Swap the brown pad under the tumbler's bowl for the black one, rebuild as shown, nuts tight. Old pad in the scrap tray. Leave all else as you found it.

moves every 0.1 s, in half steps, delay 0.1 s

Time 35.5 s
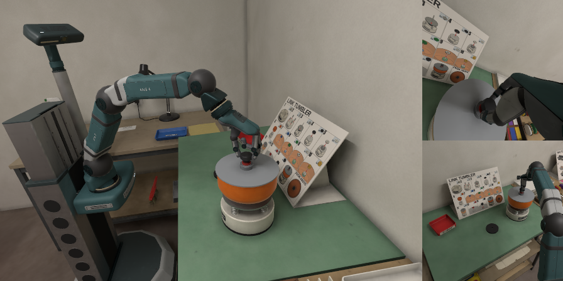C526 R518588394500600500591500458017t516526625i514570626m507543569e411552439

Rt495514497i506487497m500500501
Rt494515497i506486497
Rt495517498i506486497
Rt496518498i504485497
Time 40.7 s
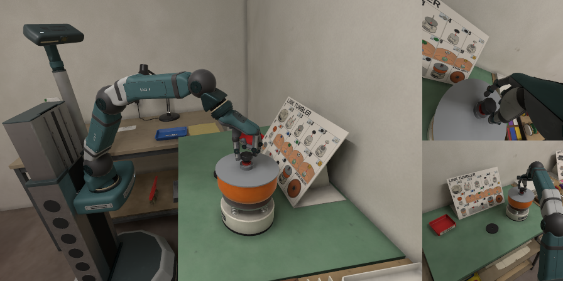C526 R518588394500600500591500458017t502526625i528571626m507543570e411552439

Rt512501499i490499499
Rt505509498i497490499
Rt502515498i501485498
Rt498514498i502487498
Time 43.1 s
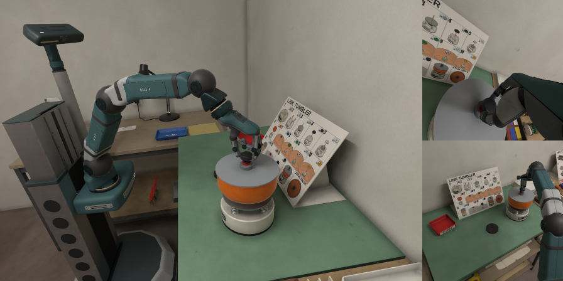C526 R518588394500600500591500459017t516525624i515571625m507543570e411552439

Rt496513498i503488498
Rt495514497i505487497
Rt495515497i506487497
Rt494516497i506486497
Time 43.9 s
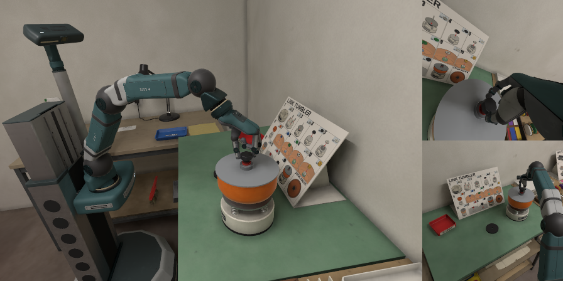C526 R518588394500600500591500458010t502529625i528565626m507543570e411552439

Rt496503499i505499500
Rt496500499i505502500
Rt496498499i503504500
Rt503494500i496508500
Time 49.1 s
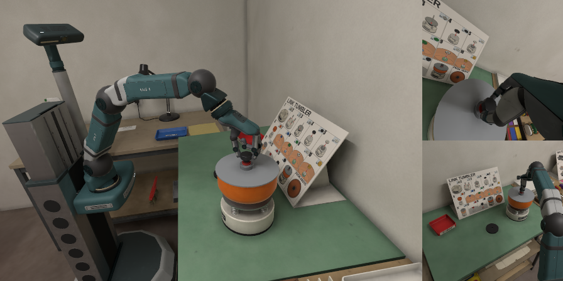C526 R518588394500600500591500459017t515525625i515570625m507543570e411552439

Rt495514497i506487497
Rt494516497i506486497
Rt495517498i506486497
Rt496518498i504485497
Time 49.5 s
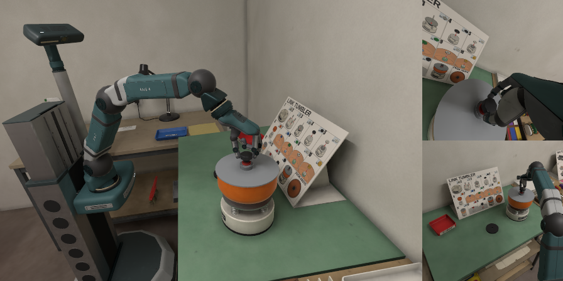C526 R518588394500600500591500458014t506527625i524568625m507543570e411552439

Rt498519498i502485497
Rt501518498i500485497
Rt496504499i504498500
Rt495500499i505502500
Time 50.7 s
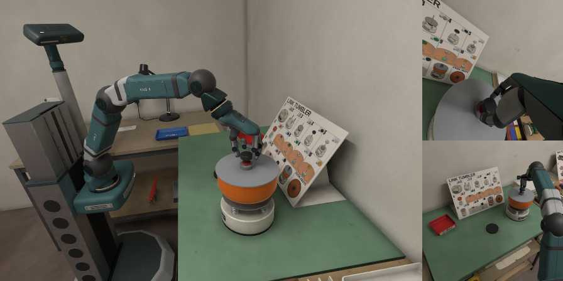C526 R518588394500600500591500458019t516524624i515572625m507543570e411552439

Rt498514498i502487498
Rt497513498
Rt496513497i503488497
Rt495514497i505487497
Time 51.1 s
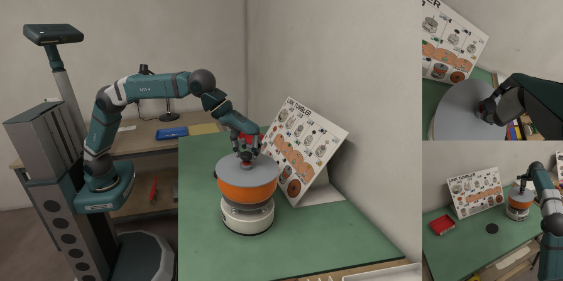C526 R518588394500600500591500458016t514526625i515570625m507543570e411552439

Rt494515497i506486497
Rt494516498i506486497
Rt496518498i505485497
Rt498518498i504484497
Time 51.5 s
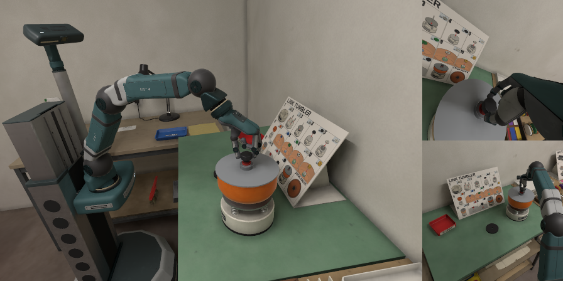C526 R518588394500600500591500458013t504528625i525567625m507543570e411552439

Rt500518498i501485497
Rt495505499i504497500
Rt495501499i504501500
Rt495499499i504503500
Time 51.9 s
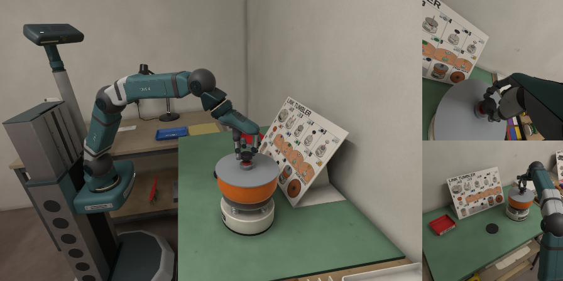C526 R518588394500600500591500458007t497532624i533563626m507543570e411552439

Rt500497500i501505500
Rt508492501i493509500
Rt516490501i484510500
Rt519492500i481507500
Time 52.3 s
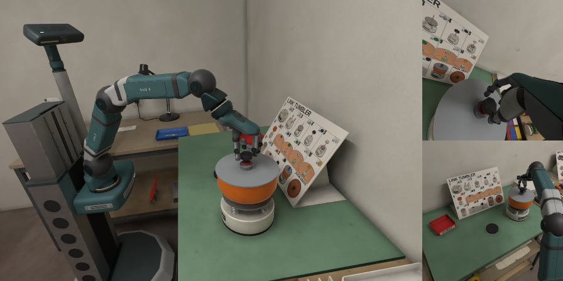C526 R518588394500600500591500458018t503526625i527572626m507543570e411552439

Rt514498499i487501499
Rt507506499i494493499
Rt503513498i500487498
Rt501515497i501486498
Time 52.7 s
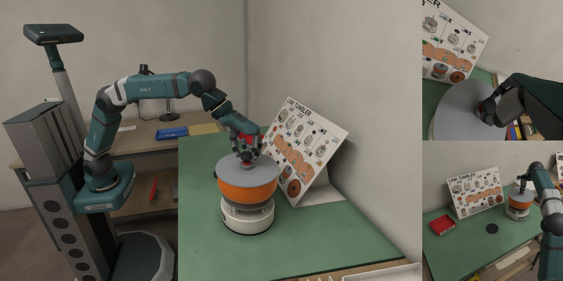C526 R518588394500600500591500458018t516525625i514571625m507543570e411552439

Rt498513497i502487498
Rt497513498i503488498
Rt496513497i505487497
Rt495515497i506487497
Rt494516497i506486497
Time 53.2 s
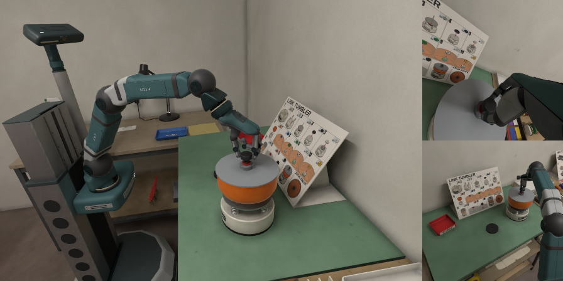C526 R518588394500600500591500458016t512526625i518570626m507543570e410552439

Rt495517498i506485497
Rt496518498i504484497
Rt499519499i502485497
Ri499486497
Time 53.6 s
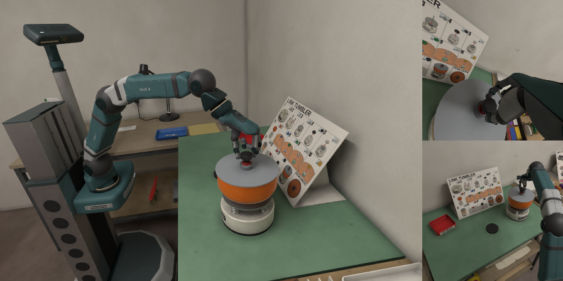C526 R518588394500600500591500458010t501530625i529565626m507543570e411552439

Rt496503499i504499500
Rt495500499i505502500
Rt496498500i503504500
Rt504494500i497508500
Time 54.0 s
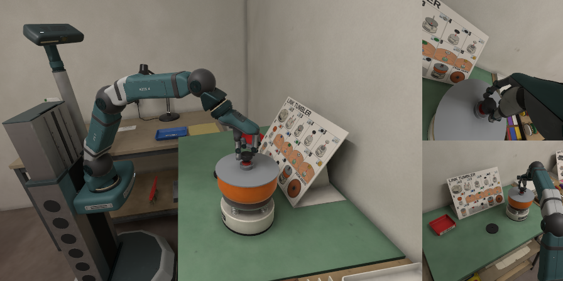C526 R518588394500600500591500458007t495531624i534564626m507543570e411552439

Rt513491501i488510500
Rt519491500i481509500
Rt517495500i484504500
Rt510502499i491496499
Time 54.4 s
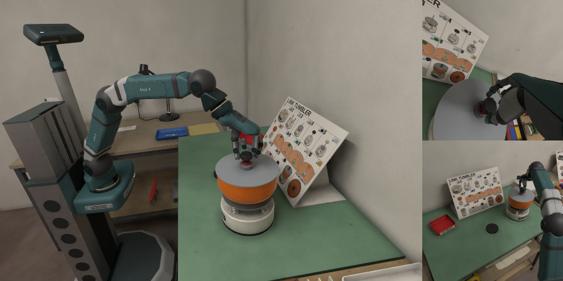C526 R518588394500600500591500458021t510523625i520575626m507543570e411552439

Rt504510498i498489498
Rt501515497i501485497
Rt498514497i502487498
Rt497513497
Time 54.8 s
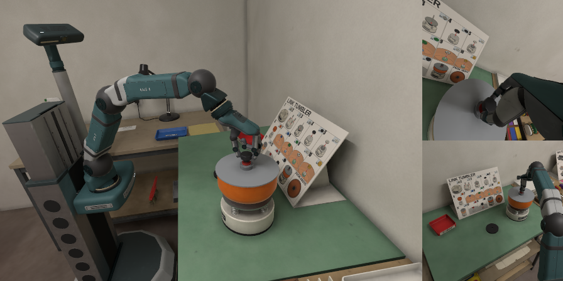C526 R518588394500600500591500459017t515525625i515570625m507543570e411552439

Rt496513497i504487497
Rt495514497i505487497
Rt495516498i507486497
Rt495517498i506486497
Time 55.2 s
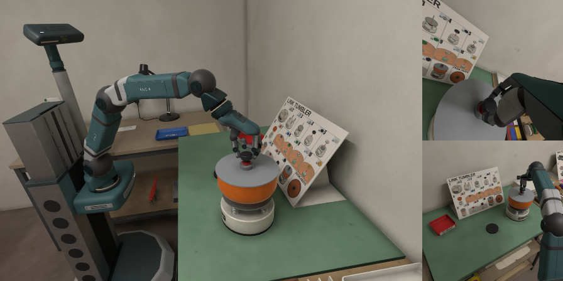C526 R518588394500600500591500458016t509526625i521569625m507543570e411552439

Rt496518498i505485497
Rt498519498i502485497
Ri500485497
Rt496504499i504498500
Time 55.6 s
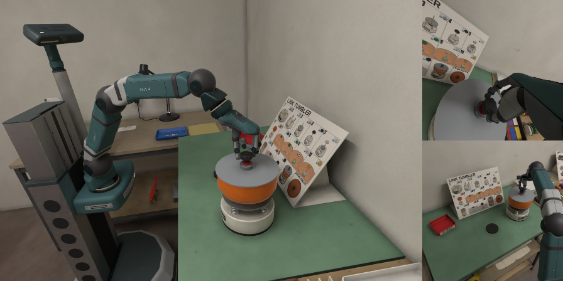C526 R518588394500600500591500458008t500531625i530564626m507543570e410552439

Rt495501499i505501500
Rt495499499i504503500
Rt500496500i499506500
Rt509492501i491509500
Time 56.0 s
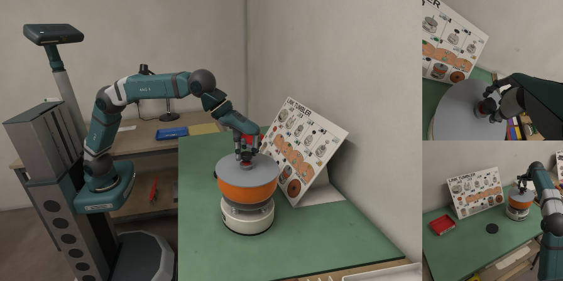C526 R518588394500600500591500458009t495531624i535566626m507543570e411552439

Rt517490501i483509500
Rt519493500i482506500
Rt513499499i488500499
Rt507507498i496492499
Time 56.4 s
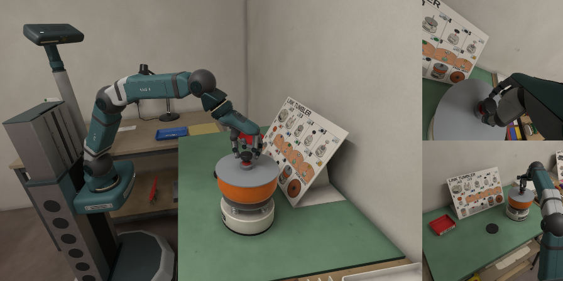C526 R518588394500600500591500458022t515522625i515575626m507543570e411552439

Rt502513498i500486498
Rt498514498i502486498
hold
Rt497513497i504488497
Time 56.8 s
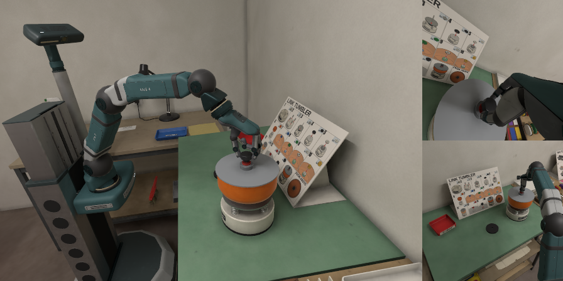C526 R518588394500600500591500459017t515525625i515570625m507543570e411552439

Rt496514497i505487497
Rt495515497i506486497
Rt495516497i506486497
Rt495518498i505485497
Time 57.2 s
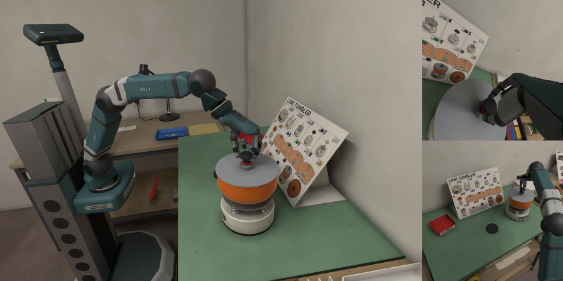C526 R518588394500600500591500458015t508526625i523569626m507543570e411552439

Rt497518498i503484497
Rt499518499i501485497
Rt503514499i499488497
Rt502509499i499493498
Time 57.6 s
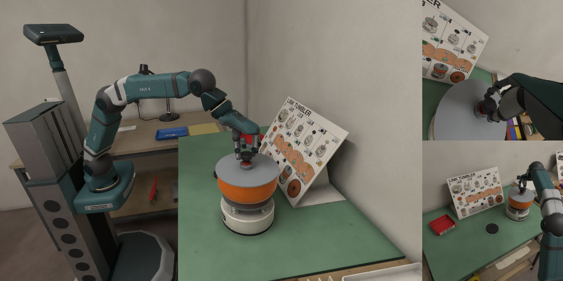C526 R518588394500600500591500459007t499532625i531563626m507543570e411552439

Rt498502499i503500499
Rt495499499i504502500
Rt498497500i502505500
Rt505493500i494509500
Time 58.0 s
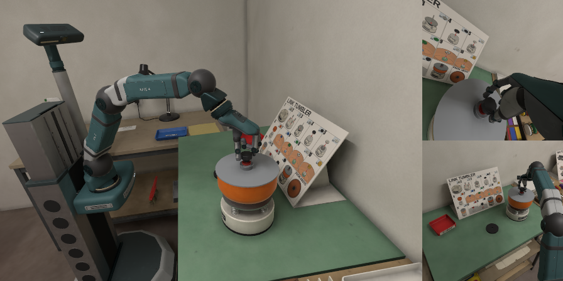C526 R518588394500600500591500458009t495531624i535565625m507543570e411552439

Rt514491500i486510500
Rt517492500i483508500
Rt498501500i501499500
Rt503498500i498499500m500500503
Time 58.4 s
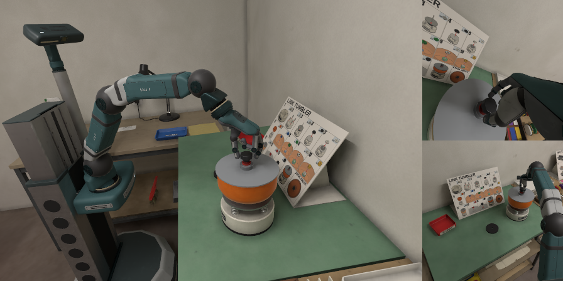C526 R518588394500600500591500458022t509523625i520575626m507543570e411552439

Rt506497499i495499500m500500504
hold
Rt506510499i494498500
Rt502506500i498496500
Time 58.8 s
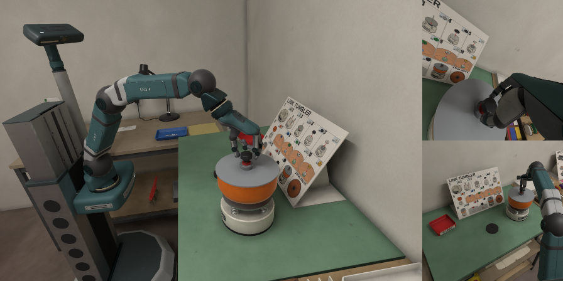C526 R518588394500600500591500459021t514522624i516574626m507543574e411552439

Ri500495500
Ri500499500
Rt501506499i501495499
Rt501511497i501492498m500500497
Rt501513497i501489498
Rm500500497
Ri501490498m500500497
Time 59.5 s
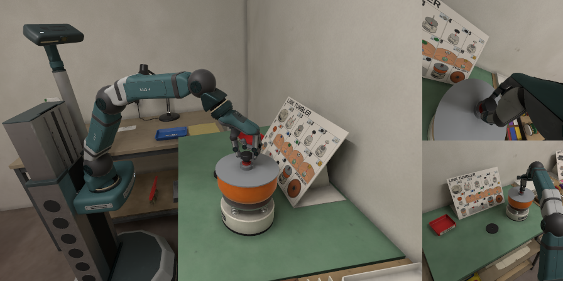C526 R518588394500600500591500459017t515525625i515571626m507543571e411552439

Rm500500497
Rm500500497
hold
Rm500500497
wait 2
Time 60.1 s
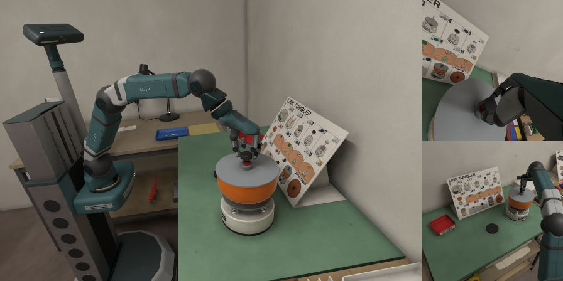C526 R518588394500600500591500459017t515525625i515571625m507543566e411552439

Rm500501498
hold
hold
Rm500501498
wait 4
Rt501508499i501493499m500500501
Rt500497500i500503500m500500502
Rt500495500i500505500m500500503
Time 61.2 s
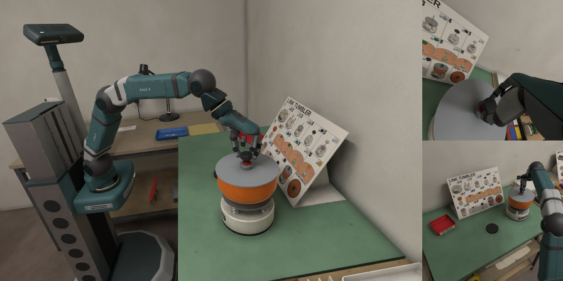C526 R518588394500600500591500459019t515525625i516571626m507545563e411552439

Ri499504500
Rt502498500m500500502
Ri498501500m500499502
Rt502501500i499499500
Rt501505500i500496500m500500502
Rt500511499i501489499
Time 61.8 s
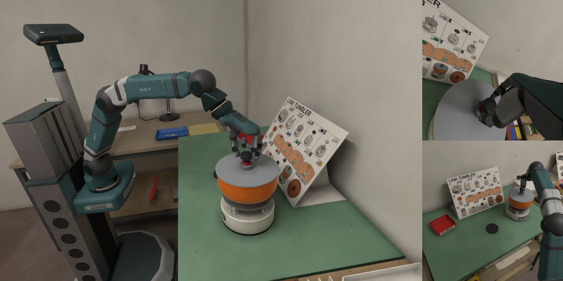C526 R518588394500600500591500459023t517521625i514575626m507544567e411552439

Rt500515498i502486498
Rt497513497i502487497m500500501
Ri503487497
Rt495513497i504487497
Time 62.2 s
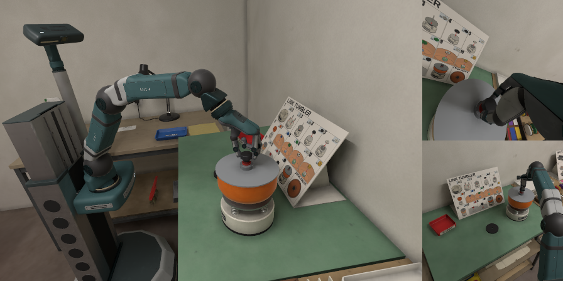C526 R518588394500600500591500459017t516525625i515570625m507545568e411552439

Rt494514497i505487497
Rt494515497i506486497
Rt494516498i506485497
Rt495518498i505485497
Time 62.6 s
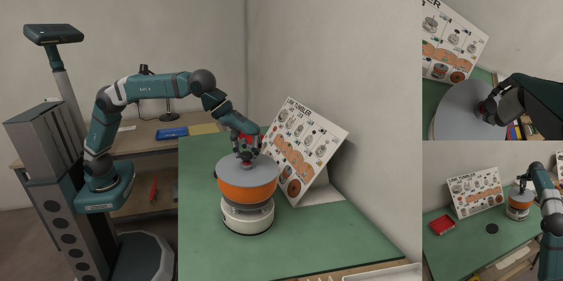C526 R518588394500600500591500458015t507526625i523568626m507545568e411552439

Rt497518498i503484497
Rt500518498i500485497m500500501
Rt496504500i504497500
Rt495501499i504501500
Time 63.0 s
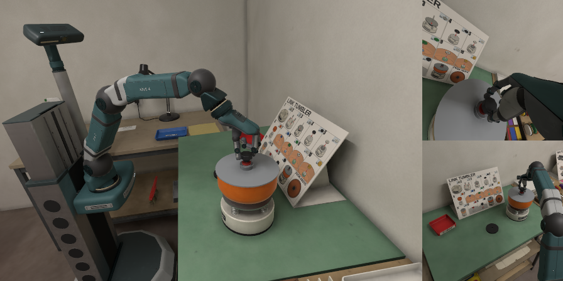C526 R518588394500600500591500458008t498531625i532563626m507545569e410552439

Rt495499499i504503500
Rt500497500i500505500
Rt508492501i492509500
Rt517490501i484510500
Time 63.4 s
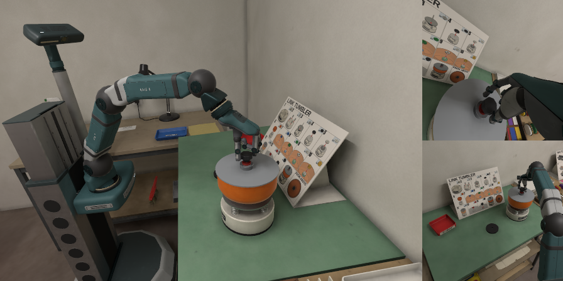C526 R518588394500600500591500458013t497529625i532568626m507545569e411552439

Rt519492500i481507500
Rt514498499i488501499
Rt507506498i495492499
Rt502513498i500486498
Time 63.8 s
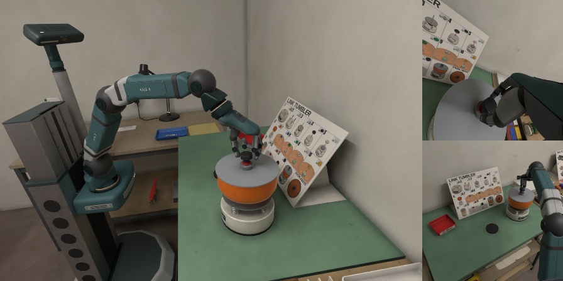C526 R518588394500600500591500458021t516523625i515573625m507545569e411552439

Rt501514498i502486498
Rt497513498
Rt496513497i503487497
Rt495513497i505487497
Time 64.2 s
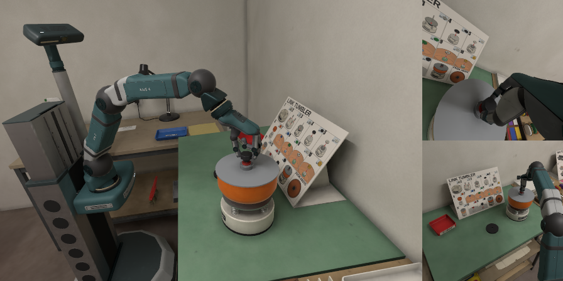C526 R518588394500600500591500458017t515526625i515570626m507545569e411552439

Rt495514497i506486497
Rt494516498i506486497
Rt496517498i505485497
Rt498518498i503485496
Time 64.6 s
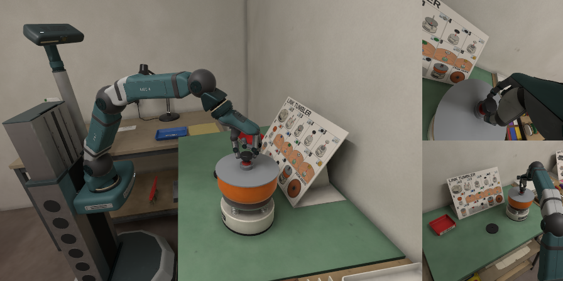C526 R518588394500600500591500459013t504528625i525567626m507545569e411552439

Rt500518499i501485497
Ri499486497
Rt497502499i505500500
Rt497498499i505503500
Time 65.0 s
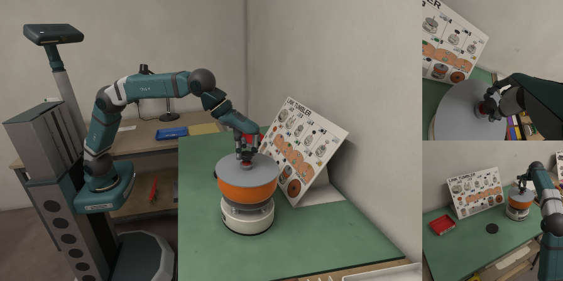C526 R518588394500600500591500459005t497533624i532562625m507545569e410552439

Rt499496500i503505500
Rt505492500i496508500
Rt514490501i487510500
Rt519491500i481508500
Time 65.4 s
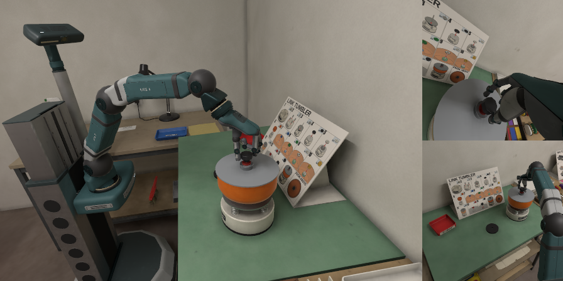C526 R518588394500600500591500458017t501526625i530571625m507545569e411552439

Rt516496500i484503500
Rt509503499i491496499
Rt503511498i498489498
Rt501515498i501485498
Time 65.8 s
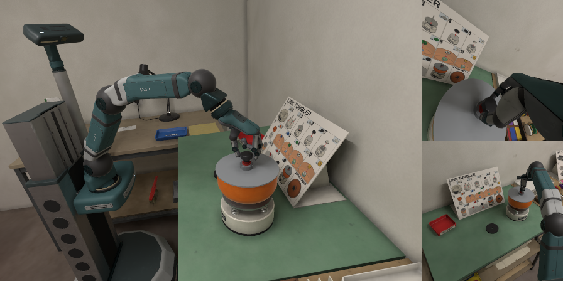C526 R518588394500600500591500458019t516525624i514572625m507545569e411552439

Rt498513498i502487498
Rt497512498i503487498
Rt496513497i505487497
Rt496514497i506486497
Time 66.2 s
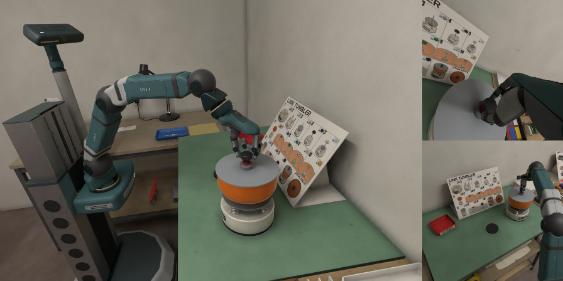C526 R518588394500600500591500459017t512526625i516570626m507545569e411552439

Rt496515498i506486497
Rt496516498i505485497
Rt498517498i504485497
Rt499518499i502485497
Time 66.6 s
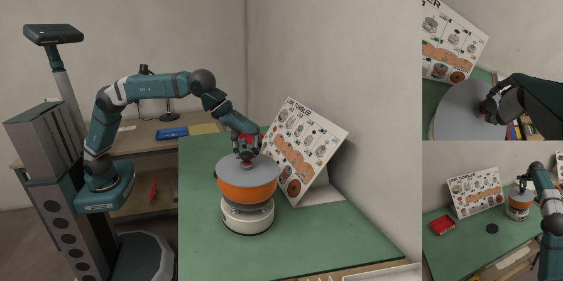C526 R518588394500600500591500459012t502529625i527566626m507545569e411552439

Rt502517499i500485497
Rt497503500i504498500
Rt496497499i505503500
Rt496495500i504504500
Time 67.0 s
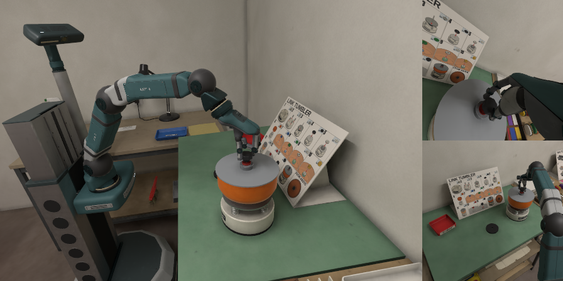C526 R518588394500600500591500459005t496533624i533563626m507545569e411552439

Rt501493500i499507500
Rt510490501i490509500
Rt519490500i483509500
Rt519493500i482506500
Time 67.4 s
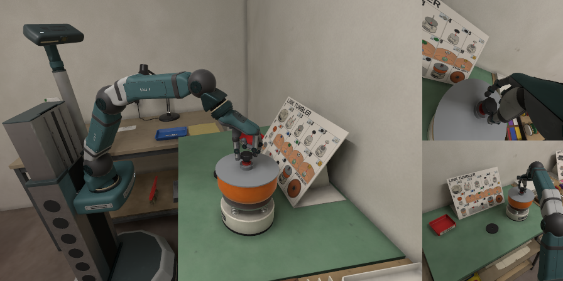C526 R518588394500600500591500458019t505525625i525572626m507545569e411552439

Rt512500499i489499500
Rt505508499i496491499
Rt502514498i501486498
Rt498513498i502486498
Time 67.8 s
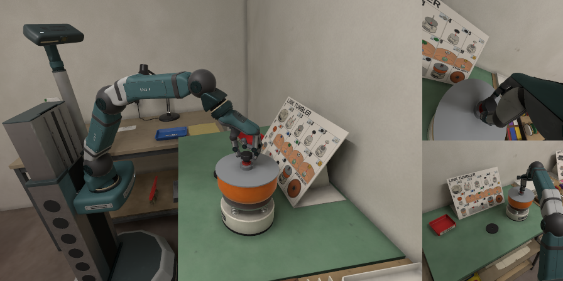C526 R518588394500600500591500458018t516525625i514571626m507545569e411552439

Ri502487497
Rt497512497i503487497
Rt497513497i504487497
Rt496514497i505487497
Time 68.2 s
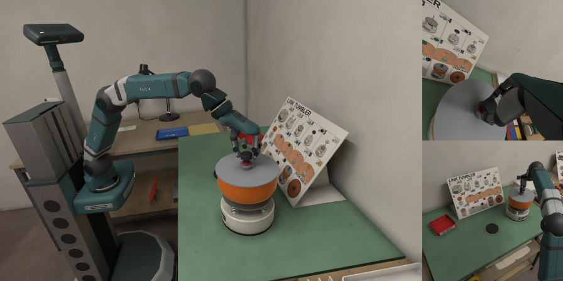C526 R518588394500600500591500459017t513525625i517570626m507545569e411552439

Rt496515497i505486496
Rt497516498i504486497
Rt499516498i503486497
Rt500516498
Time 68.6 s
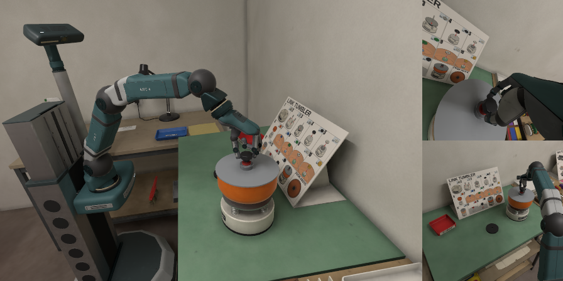C526 R518588394500600500591500459014t504528625i525567626m507545569e411552439

Rt497502500i503499500
Rt497499500i503502500
Rt497497500i504504500
Rt500497500i501504500
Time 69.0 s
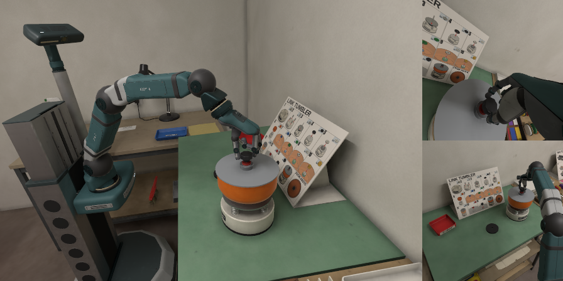C526 R518588394500600500591500459014t500527625i529568626m507545569e411552439

Rt506495500i495506500
Rt513494500i488506500
Rt515495500i485504500
Rt512499500i490500500
